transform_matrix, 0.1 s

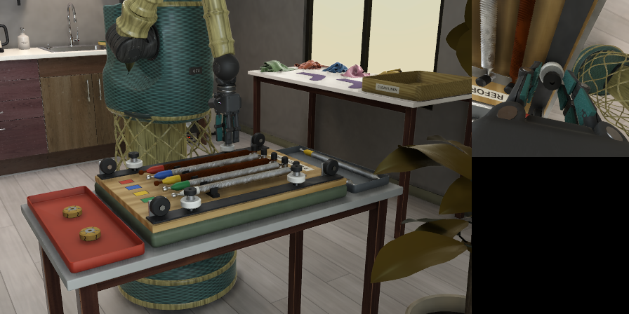R 564 -125 121, 1 0 -100, -100 6 -1, 42. Base. Camera 1875 -1136 556, -75 60 -29, 62 78 -1
matrix: -0.057 -0.998 0.011 0.564 -0.998 0.057 0.005 -0.125 -0.006 -0.011 -1.000 0.121; gripper: 0.042
base: 0.000 0.000 0.000

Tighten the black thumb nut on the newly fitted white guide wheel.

matrix: -0.001 -1.000 0.001 0.561 -1.000 0.001 0.004 -0.125 -0.004 -0.001 -1.000 0.123; gripper: 0.044
